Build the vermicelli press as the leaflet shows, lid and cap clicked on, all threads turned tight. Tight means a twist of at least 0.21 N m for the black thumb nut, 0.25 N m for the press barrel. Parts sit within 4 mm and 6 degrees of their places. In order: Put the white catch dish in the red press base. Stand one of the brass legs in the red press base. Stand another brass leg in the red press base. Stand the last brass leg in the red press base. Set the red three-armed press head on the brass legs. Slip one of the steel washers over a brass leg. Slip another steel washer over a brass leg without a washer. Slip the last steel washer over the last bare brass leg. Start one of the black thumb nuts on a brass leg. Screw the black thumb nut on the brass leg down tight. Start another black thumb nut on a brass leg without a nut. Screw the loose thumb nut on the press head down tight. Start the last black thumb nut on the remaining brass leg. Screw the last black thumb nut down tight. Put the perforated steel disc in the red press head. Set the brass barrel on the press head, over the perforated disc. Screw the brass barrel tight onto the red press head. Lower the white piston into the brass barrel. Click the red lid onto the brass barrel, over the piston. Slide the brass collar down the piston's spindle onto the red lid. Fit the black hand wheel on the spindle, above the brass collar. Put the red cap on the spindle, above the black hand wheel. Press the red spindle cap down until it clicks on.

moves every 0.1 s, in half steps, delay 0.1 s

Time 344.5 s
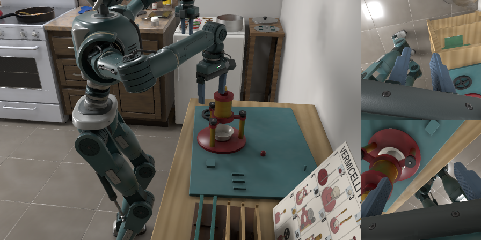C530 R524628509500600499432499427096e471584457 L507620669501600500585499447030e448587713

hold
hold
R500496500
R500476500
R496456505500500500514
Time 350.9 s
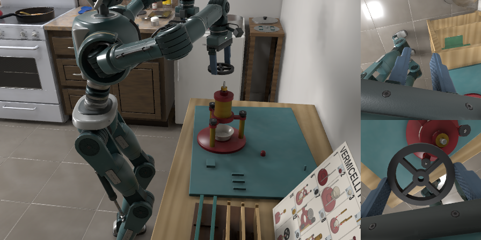C530 R535617544508599494445500416095e494571482 L507620670501600500585499447030e449587713

R506490447
R504512473
R502514492
hold
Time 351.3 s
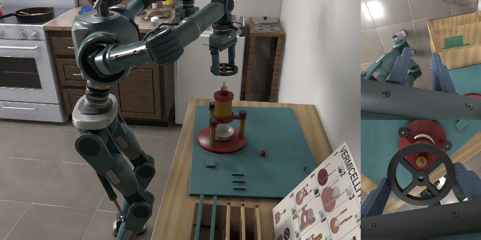C530 R536614533508600494442500418095e488572475 L507620669501600500585499447030e448587713

hold
hold
hold
R502520499497502499500
R504536498
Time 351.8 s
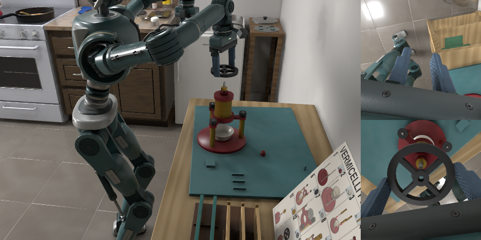C530 R536615533508599494442500418095e488572475 L507620670501600500585499447030e449587713

R504542498
R500536500
R500532500
R501526502
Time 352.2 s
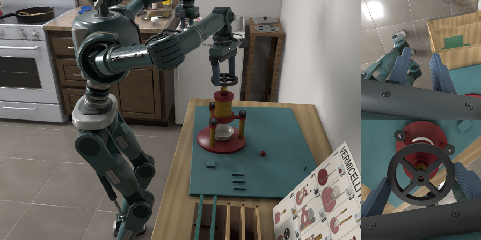C530 R537624532508599493442499419095e489575474 L507620670501600500585499447030e449587713

R500526500
R500524500
R500514500
hold
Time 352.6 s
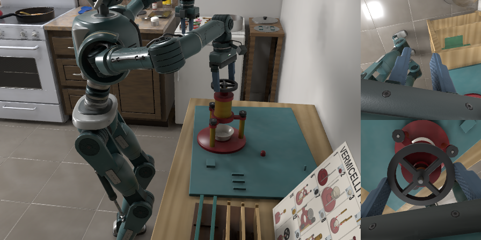C530 R537629532508599493442499419095e490578474 L507620670501600500585499447030e449587713

hold
R500502500500500500511
hold
hold
hold
